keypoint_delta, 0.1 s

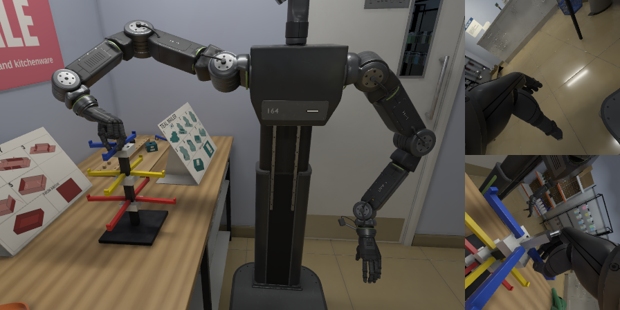R -335 280 721, 9 95 -28, 100 -9 1, 13, tips 13 27 104, 18 53 106, 3 52 106, -8 34 55, -18 33 50. L 444 763 746, 0 100 0, 9 0 100, 81, tips 13 10 103, 18 -89 104, 3 -90 105, -11 -90 102, -24 -88 86. Base. Camera 1386, -1 39 92, 100 2 0

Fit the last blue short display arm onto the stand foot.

R498482505490500499510499500t500495501i501504500m501506500r500500501l500500500 L500500500t500500500
